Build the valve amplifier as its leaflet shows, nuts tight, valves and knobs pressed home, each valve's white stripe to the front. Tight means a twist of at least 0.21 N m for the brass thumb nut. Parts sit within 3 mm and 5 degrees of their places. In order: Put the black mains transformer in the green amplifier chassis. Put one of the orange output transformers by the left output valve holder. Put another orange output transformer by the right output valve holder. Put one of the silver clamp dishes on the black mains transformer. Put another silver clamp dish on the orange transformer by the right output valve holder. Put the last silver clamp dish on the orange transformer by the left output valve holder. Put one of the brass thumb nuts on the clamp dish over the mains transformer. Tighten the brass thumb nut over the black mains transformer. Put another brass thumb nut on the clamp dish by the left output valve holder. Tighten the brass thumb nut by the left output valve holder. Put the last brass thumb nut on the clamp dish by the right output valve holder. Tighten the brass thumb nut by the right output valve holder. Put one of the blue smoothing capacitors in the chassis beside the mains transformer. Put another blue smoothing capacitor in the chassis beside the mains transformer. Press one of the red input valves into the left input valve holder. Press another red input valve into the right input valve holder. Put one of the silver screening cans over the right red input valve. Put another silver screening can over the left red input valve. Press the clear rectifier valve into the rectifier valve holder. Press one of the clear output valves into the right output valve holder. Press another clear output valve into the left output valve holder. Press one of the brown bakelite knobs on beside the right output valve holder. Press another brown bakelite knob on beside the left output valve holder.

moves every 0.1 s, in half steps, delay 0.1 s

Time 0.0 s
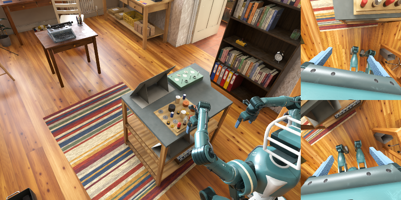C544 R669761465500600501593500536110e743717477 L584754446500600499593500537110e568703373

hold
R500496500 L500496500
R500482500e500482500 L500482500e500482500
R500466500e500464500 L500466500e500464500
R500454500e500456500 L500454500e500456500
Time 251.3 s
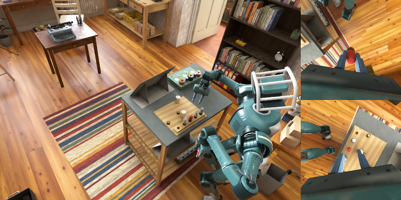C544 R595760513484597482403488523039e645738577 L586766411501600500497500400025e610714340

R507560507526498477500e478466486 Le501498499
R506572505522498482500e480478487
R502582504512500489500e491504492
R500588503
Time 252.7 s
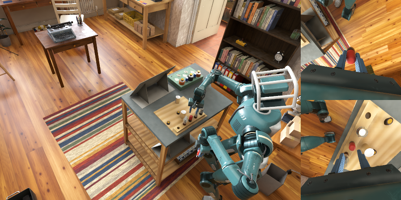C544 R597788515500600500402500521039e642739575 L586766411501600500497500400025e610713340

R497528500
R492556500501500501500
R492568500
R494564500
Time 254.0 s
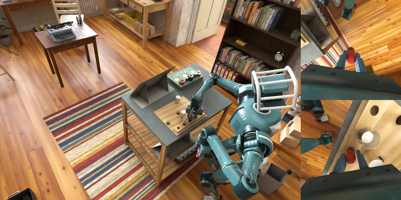C544 R595807515500600501402499520026e642748573 L586766411501600500497500400025e610713340

hold
hold
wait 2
R500468500500492500500
R500434500500482500500
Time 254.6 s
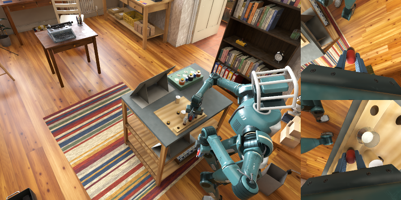C544 R595806515500600501402500520025e642748573 L586766411501600500497500400025e610713340

R500410500500474500500
R501400499500470500500e492446503
R500396500499470499500
R500404500500472497500
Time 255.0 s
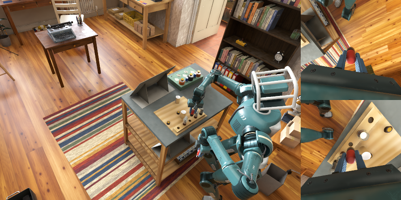C544 R595783515499600500400499497025e641736574 L586766411501600500497500400025e610714340

R499428499501478499500
R499454499500486500500
R501476499
R500492500500498500500
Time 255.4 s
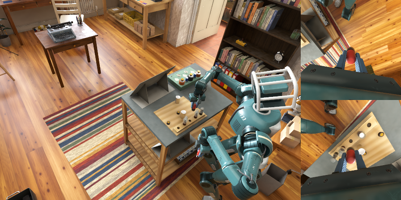C544 R595772515500600500401500486025e640732573 L586766411501600500497500400025e610713340

hold
hold
B500500501
B502503507
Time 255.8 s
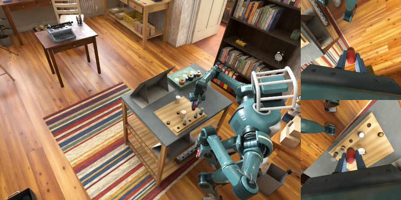C544 R595772515500600500401500486025e639731573 L586766411501600500497500400025e610713340

B506508518
B511514532
B515520544
B519525554
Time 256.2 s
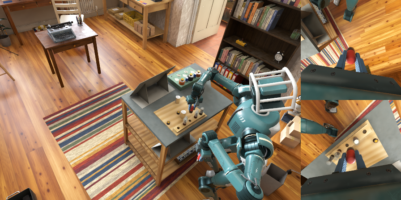C544 R584772503500600500403500477025e623731565 L584766399500600500506500400025e614713330

B521529563
B523532570
B524534574
B524534575
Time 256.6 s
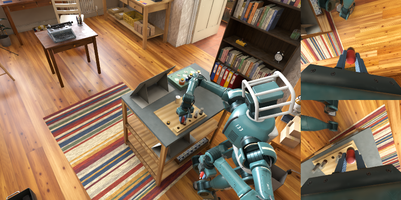C544 R563772471500600500410500457025e589731540 L584766369500600500526500403025e628713308

B524534574
B523532571
B521530566
B519526558
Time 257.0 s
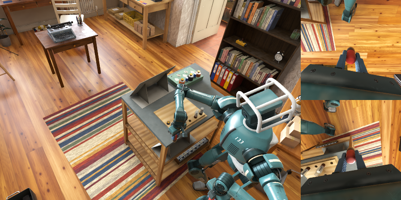C544 R550772438500600500419500441025e565731515 L590766342500600501544500410025e643714293

B516522548
B512516536
B508510524
B504505511
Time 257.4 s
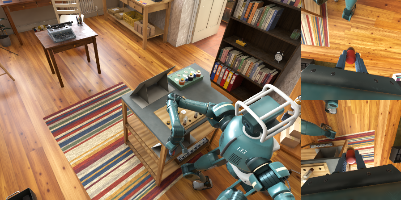C544 R544772413500600501428500430025e546731486 L598766323500600501556501417025e659714280

B504503500
B511504492
B521509487
B530513482
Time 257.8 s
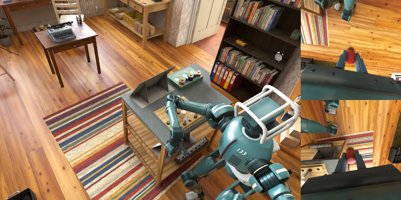C544 R541772411500600500427500431025e543731485 L593765321500600500555500416025e653713277

B538517476
B545520472
B551523468
B556524465
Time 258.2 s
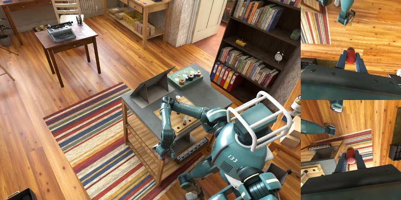C544 R526772406500600500422500438025e534731479 L570766312500600500548500412025e627713263

B560525462
B562526461
B562527461
B561526461
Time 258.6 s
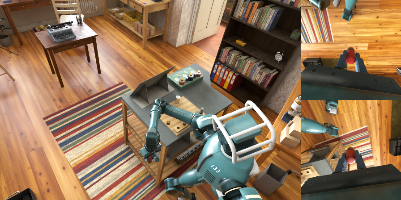C544 R506772402500600500416500446025e524731475 L541766304501600500539500408025e597713251

B559525462
B556524465
B551522468
B544519472
